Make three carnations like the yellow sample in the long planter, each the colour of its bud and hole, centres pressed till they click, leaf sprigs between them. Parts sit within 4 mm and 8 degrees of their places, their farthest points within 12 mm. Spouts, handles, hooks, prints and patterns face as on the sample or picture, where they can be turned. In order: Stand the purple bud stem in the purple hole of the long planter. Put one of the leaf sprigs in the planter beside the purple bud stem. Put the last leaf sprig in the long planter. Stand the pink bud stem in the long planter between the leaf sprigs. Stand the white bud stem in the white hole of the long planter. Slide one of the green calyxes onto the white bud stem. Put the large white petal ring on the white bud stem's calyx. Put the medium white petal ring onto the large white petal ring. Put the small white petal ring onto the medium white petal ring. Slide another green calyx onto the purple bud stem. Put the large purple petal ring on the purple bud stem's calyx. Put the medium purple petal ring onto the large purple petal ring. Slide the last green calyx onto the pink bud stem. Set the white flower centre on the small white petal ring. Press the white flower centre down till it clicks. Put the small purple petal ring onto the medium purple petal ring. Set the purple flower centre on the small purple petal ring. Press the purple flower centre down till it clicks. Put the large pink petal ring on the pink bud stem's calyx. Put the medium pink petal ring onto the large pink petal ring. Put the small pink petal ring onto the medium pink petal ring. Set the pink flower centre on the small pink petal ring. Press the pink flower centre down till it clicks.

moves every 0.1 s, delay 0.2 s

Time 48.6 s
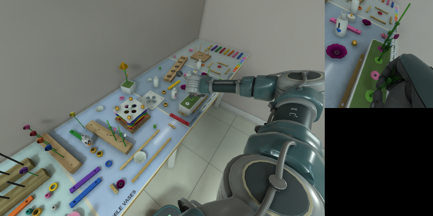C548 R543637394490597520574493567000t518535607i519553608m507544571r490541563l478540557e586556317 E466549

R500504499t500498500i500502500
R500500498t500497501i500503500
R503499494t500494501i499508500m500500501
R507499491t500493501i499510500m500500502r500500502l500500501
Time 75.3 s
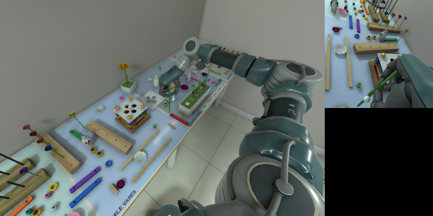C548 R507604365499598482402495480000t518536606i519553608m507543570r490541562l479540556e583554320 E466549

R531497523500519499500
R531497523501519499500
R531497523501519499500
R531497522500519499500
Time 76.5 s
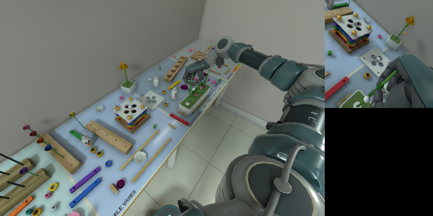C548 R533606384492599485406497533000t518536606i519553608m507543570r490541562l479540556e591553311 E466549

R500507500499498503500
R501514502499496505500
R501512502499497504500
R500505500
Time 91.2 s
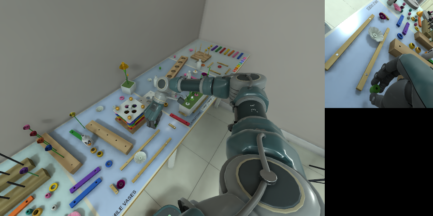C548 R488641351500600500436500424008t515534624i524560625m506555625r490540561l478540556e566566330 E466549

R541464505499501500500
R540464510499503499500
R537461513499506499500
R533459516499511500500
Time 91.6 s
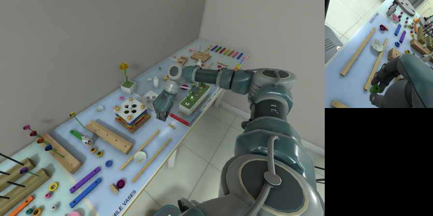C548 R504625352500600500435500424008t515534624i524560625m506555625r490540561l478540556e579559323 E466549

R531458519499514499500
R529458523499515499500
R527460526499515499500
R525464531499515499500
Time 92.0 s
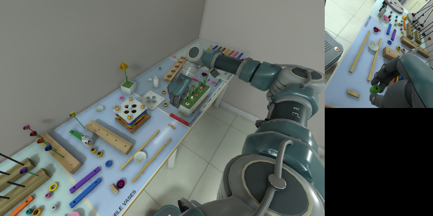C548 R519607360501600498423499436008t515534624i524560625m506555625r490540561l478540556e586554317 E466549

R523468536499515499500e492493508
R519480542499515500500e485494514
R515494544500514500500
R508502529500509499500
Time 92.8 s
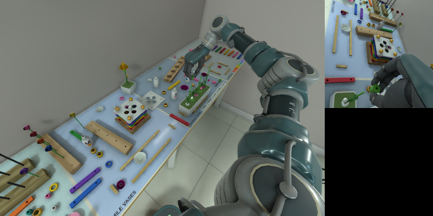C548 R533593386500600495406499466008t515534624i524560625m506555625r490540561l478540555e579552323 E466549

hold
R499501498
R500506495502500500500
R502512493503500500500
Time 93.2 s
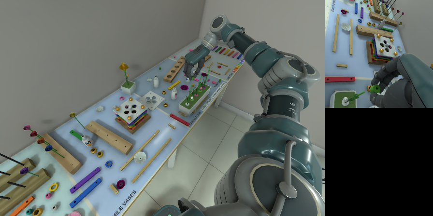C548 R533593386500600496406499466008t515534624i524560625m506555626r490541560l479541555e579552323 E466549

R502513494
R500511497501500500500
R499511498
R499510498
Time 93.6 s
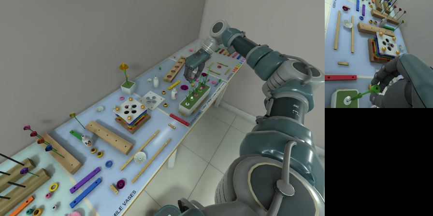C548 R534599384500600499406500466008t515534624i524560625m506555626r490541560l479541555e581553321 E466549

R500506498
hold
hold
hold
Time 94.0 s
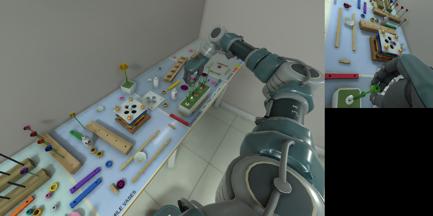C548 R534602384500600499406500466008t515534624i524560625m506555626r490541560l479541555e582554320 E466549

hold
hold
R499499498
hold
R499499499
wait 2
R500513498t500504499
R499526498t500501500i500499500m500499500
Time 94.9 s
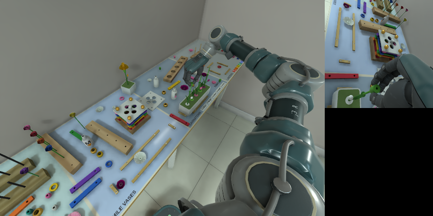C548 R534602384500600499406500466008t515534624i524560625m506555626r490541560l479541555e582554320 E466549

R499526498t500499500i500501500m500501500
R499517499t500499500
R500507498t500498500i500502500m500502500
Rt500498500i500503500m500503500
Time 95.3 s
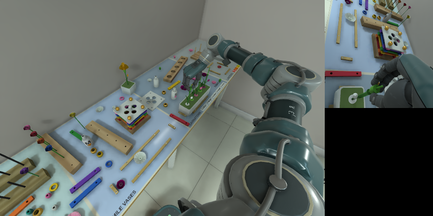C548 R533611384500600499406500466010t514533625i524560625m506556626r490541560l479541555e581556321 E466549

R500497498t500495500i500505500m500507500r500500501l500500501
R500494499t500490500i500510500m500513500r500500502l500499502
R500484499t501486500i500514500m500517500r500500503l500498503
R500475498t501483500i500517500m500519500
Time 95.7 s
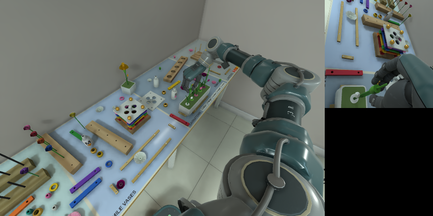C548 R534612384500600499406500466018t514530625i524564625m506561626r490541561l479541555e581556321 E466549

R500471498t500482500i500518500m500518500r500500502l501499502
R498471495t500482500i500518500m500518500r500500502l501500502
R487473484500495500500t500485500i500514500m500515500r500500502
R476477470500490500500i500507500
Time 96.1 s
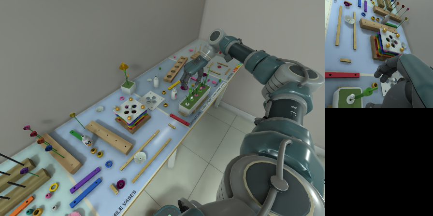C548 R533600384500600499406500466065t515507625i524588626m506586626r490541564l479539559e582554320 E466549

R469488461500488500500m500504499r500499501
R467500458500489500500
R466509458500489501500
R466514458500488501500e502499500
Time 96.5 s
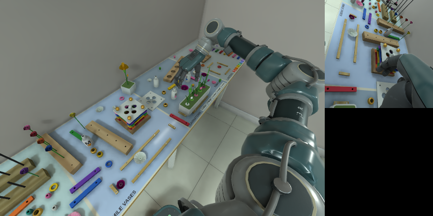C548 R523594372501600500412500453082t515498625i524595626m506595625r490540566l479539559e585553318 E466549

R467518458500488500500e498499503
R467520459500488500500
R467522460500488501500
R468522460500489501500
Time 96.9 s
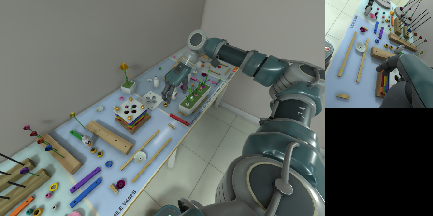C548 R507602352501600500423501436083t515498625i524595626m506595625r490540566l479539559e584553319 E466549

R469522460500490500500
R468522460500491500500
R467522460500494501500
R468520460e485506510
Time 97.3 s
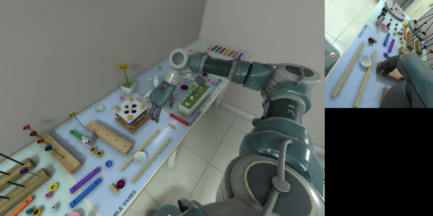C548 R494610337500600500433501426083t515498625i524595626m506595625r490540566l479539559e578557323 E466549

R468518459e482505511
R467517459
R468520460
R472521465
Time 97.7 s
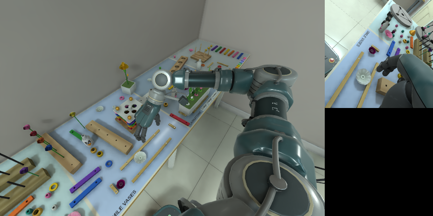C548 R478620318500600500435500424083t515498625i524595626m506595625r490540566l479539559e570560329 E466549

R483515478
R495507492
hold
R501500499500500500500
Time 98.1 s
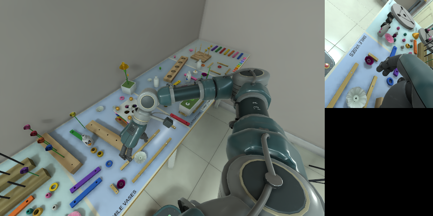C548 R470627309500600500435500424083t515498625i524595626m506595625r490540566l479539559e563565332 E466549

hold
hold
R499512500t500501500i500498500m500497501
R499525501t500503500i500496500m500495501
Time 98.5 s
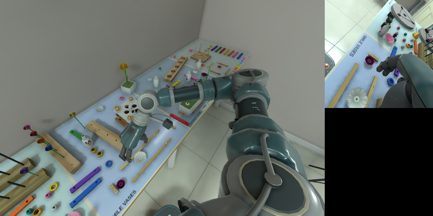C548 R470627309500600500435500424083t515498625i524595626m506595625r490540566l479539559e563565332 E466549

R499533500m500495500e495511500
R499535499t500503500i500496500m500495500e494511500
R500534499t500503500i500496500m500495500e495513499
R500529499i500496500m500495500e496511499
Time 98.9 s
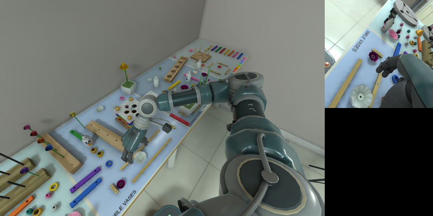C548 R470638309500600500435500424076t515501625i524592626m506590626r490540566l479539559e560569332 E466549

R500516499t500502500i500496500m500495500
Rt500502500i500496500m500495500
R500500498i500496500m500495500
Rt500502500i500496500m500495500
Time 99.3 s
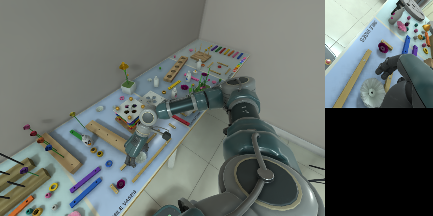C548 R470648309500600500435500424067t515503625i524587626m506584626r490540566l479539559e559572332 E466549

Rt500502500i500496500m500495500
Rt500502500i500495500m500494500
Rt500502500i500495500m500494500
Rt500503500i500495500m500494500
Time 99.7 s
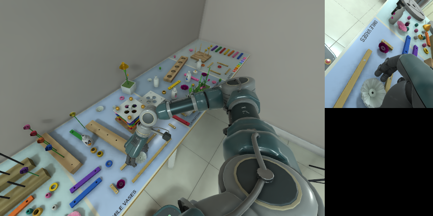C548 R470648309500600500435500424059t515506625i524582626m506578626r490540566l479539559e559572332 E466549

Ri500495500m500494500
Rt500498500i500494500m500499500
Ri500494499m500500499
Ri500494500
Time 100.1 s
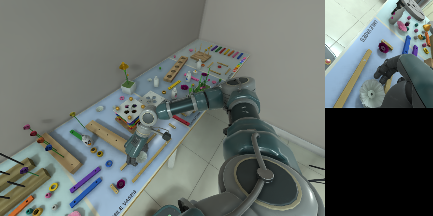C548 R470648309500600500435500424053t515506625i524575626m506573626r490540566l479539559e559572332 E466549

Ri500499500m500498500
Rt500506500i500499500m500496499r500501499l500500499
Rt500507500r500500497l500500497
R500499499
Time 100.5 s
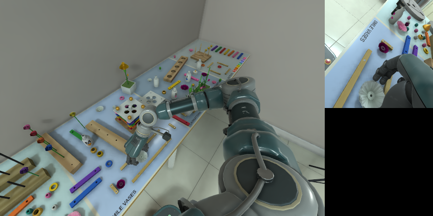C548 R470648309500600500435500424053t515504625i524572626m506572625r490540566l479539559e559572332 E466549

R500492499t500506500i499497500m500497500r500500497
R500481499r500500497l501501498
R505471506i499497499l501501498
R513465517i500497499m500496499r500501498
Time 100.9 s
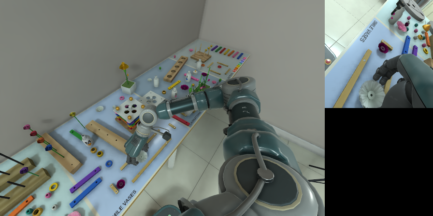C548 R470646309500600500435500424051t515506625i524572626m506572625r490540562l479539557e560571332 E466549

R522467526r500501498l500501498
R527473532
R529477536
R529478537
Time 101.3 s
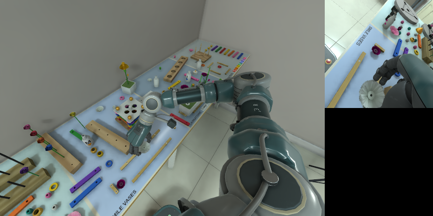C548 R479631320499600500435500424051t515505625i524572625m506571626r490541560l479541554e569564328 E466549

R529478537500501500500
R529477536500504499500e516486491
R529476536500507499500
R528475535500509500500
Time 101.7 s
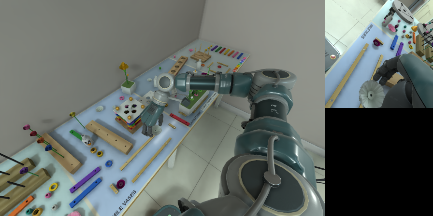C548 R492621337499600500433499426051t515505625i524572625m506571626r490541559l479541553e577559324 E466549

R528475535500510500500
R528474535501510499500
R528474534501511499500
R528473534500511499500
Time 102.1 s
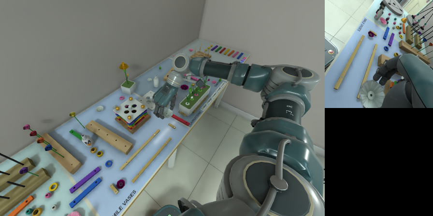C548 R503611351499600500424499435051t515505625i524572625m506571626r490541559l479541553e583555320 E466549

R528473534500511499500
R528473534501510500500
R528473534501510500500
R527472534501511499500
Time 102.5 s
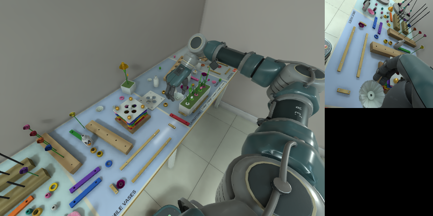C548 R518598368500600500414500449051t515505625i524572625m506571626r490541559l479541553e584553319 E466549

R527473534500511499500e491493509
R527474534500510499500e487492510
R519483523501507499500
R508494508
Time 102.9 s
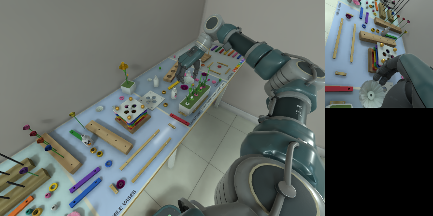C548 R528589382500600500407500462051t515505625i524572625m506571626r490541559l479541553e580551322 E466549

R501500500
hold
hold
hold
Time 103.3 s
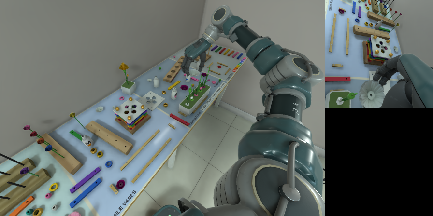C548 R532586386500600501406501466051t515505625i524572625m506571626r490541559l479541553e579551322 E466549

hold
hold
R500500497
hold
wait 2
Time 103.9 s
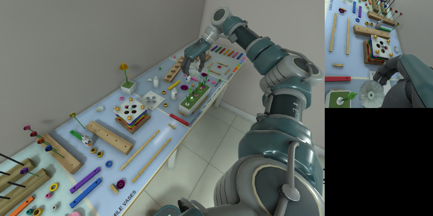C548 R532587386501600501406501466051t515505625i524572625m506571626r490541559l479541553e580551322 E466549

R498515492502500501500
R497530486504500502500
R499526488503500502500t501506500r500501500
R499515495
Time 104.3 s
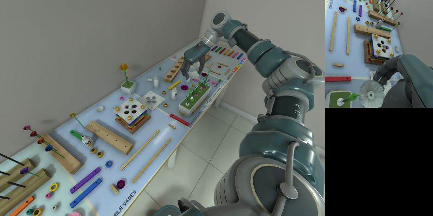C548 R532595383499600504406501466051t515505625i524572625m506571626r490541559l479541553e583552319 E466549

R498511499
R499510499
R500505498
hold
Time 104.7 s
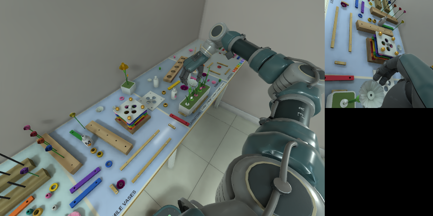C548 R531599383498600504406500466051t516505625i524572625m506571626r490542559l479541553e585554318 E466549

R500499498
hold
R499501499t500505500i500498500m500497499
R499507499t500502500i500499500m500499500
R500514498t500499500i500501500m500501500
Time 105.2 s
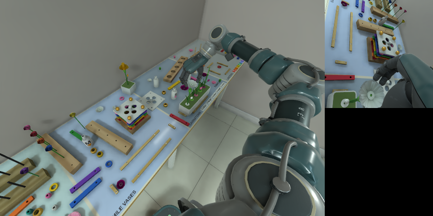C548 R531600383498600505406500466051t516505625i524572625m506571626r490542559l479541553e585554318 E466549

R500514498t500499500m500502500
R500509499t500498500i500502500m500502500
R499504498t500497500i500503500m500503500
R499500498t500495500i500508500m500507500r500500501l500500501
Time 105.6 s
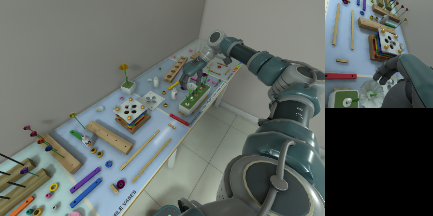C548 R531605383498600504406500466054t516504624i524573625m506573626r490542559l479541553e585555318 E466549

R500497498t500490500i500518500m500517500r500499503
R500493499t499493500m500517500r500498503l500499502
R499483499t499498500r500498503
R496474499500501500500t500503500r500499503l500500502
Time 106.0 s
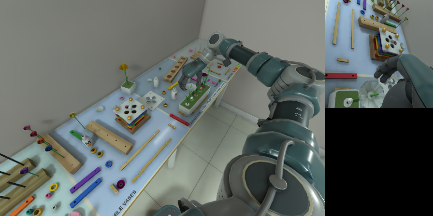C548 R531605383498600505406500466079t515494625i524589626m506588626r491541562l479540555e585555318 E466549

R482473505499507499500t500504500l500500502
R467477511498514499500t500504500
R455487515498517500500t500504500r500500502l500500502e481497516
R451496514498517500500r500501501e479498516
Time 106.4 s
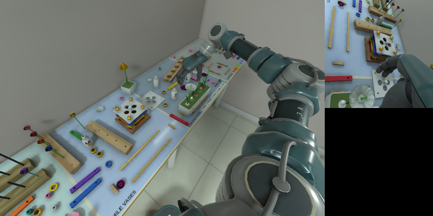C548 R524594386499600503403500477079t515498625i524592626m506592626r491540564l478540557e581554321 E466549

R450502513499517500500r500501501e477499517
R450506511499518500500l501499502
R449509508498518500500
R449512506498517500500l500499501
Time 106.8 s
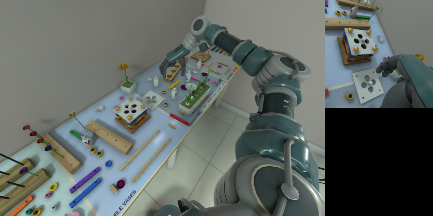C548 R505594392500600500400500499076t515501625i524592625m506592626r491540566l478540558e572552328 E466549

R450514505499517501500
R451515503499517501500
R451516502499517501500
R450517501499518501500e470501511
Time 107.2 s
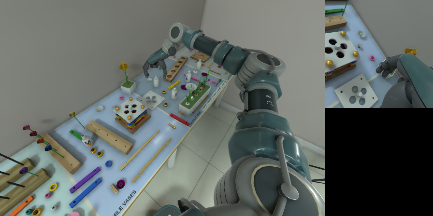C548 R484599395499600497403500525076t515501625i524592625m506592626r491540566l478539560e561554333 E466549

R451517499499518501500e469499510
R451517498499517501500
R451517497499517501500
R451517496499518502500
